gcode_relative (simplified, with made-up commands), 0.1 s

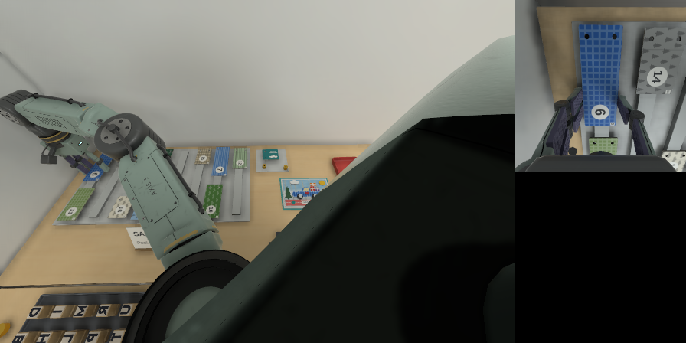R 901 145 829, 0 0 -100, -64 -77 0, 55. Base. Head -41 53. Camera 212 -49 1326, 46 -40 -80, -66 -76 0

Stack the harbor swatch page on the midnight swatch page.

G91 G1 X0.0 Y0.0 Z11.4 A0.0 B0.0 C0.0 S48.0
